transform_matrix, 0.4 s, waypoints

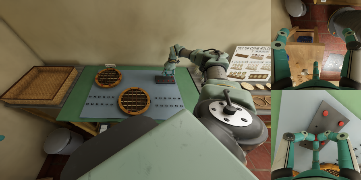R 474 -597 62, 0 0 -100, -85 53 0, 7, tips 0 -11 132, 11 6 132, -10 6 132. L 359 400 317, 0 0 -100, 0 -100 0, 142, tips 0 82 147, 71 -41 147, -71 -41 147. Base. Head -30 53. Camera 90 -39 644, 52 -31 -80, -51 -86 0
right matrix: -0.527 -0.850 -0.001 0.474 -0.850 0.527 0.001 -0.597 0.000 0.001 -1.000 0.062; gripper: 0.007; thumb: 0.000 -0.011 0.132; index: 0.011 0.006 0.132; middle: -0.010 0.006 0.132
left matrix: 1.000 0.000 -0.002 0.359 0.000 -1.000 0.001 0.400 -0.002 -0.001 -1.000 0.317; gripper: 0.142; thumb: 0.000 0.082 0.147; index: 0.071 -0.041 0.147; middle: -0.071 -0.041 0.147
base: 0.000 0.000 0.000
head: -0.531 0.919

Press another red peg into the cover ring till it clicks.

right matrix: -0.526 -0.850 -0.003 0.488 -0.850 0.526 0.002 -0.474 0.000 0.004 -1.000 0.073; gripper: 0.000; thumb: 0.000 0.002 0.121; index: -0.008 -0.005 0.115; middle: 0.008 -0.004 0.116
left matrix: 1.000 0.000 -0.001 0.359 0.000 -1.000 -0.001 0.401 -0.001 0.001 -1.000 0.317
base: 0.000 0.000 0.001
